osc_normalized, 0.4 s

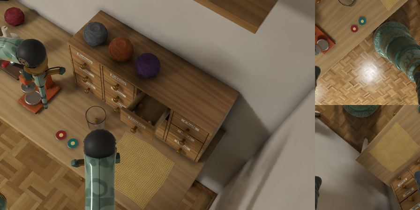R 354 59 497, 0 0 -100, 0 100 0, 83, tips 0 -50 96, 0 49 97. L 223 329 470, 0 0 -100, 0 -100 0, 83, tips 0 50 96, 0 -49 97. Camera 355 -226 1361, 17 45 -87, 98 -19 9

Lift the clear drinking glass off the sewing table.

[0.000, -0.003, -0.192, 0.000, 0.000, 0.000, -1.00, 0.000, 0.000, 0.000, 0.000, 0.000, 0.000, 0.002, -0.001, -0.189, 0.000, 0.000, 0.000, -1.00, 0.000, 0.000, 0.000, 0.000, 0.000, 0.000]
